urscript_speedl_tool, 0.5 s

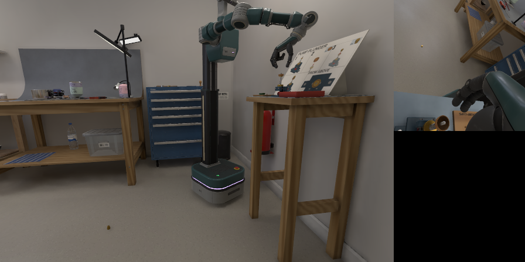R 441 -136 981, 1 100 0, -94 1 34, 35, tips 16 21 125, 23 72 125, 6 72 125, -10 40 66, -21 39 59. Base. Camera 884, 0 20 98, 100 2 0

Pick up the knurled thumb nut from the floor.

speedl(in_tool([0.068, 0.141, -0.017, 0.25, 0.14, 0.67]), a=5)
rq_move(162)
set_thumb([0.000, 0.000, 0.000])
set_index([0.000, 0.000, 0.000])
set_middle([0.000, 0.000, 0.000])
set_ring([0.000, 0.000, 0.000])
set_little([0.000, 0.000, 0.000])
set_base([0.000, 0.000, 0.000])
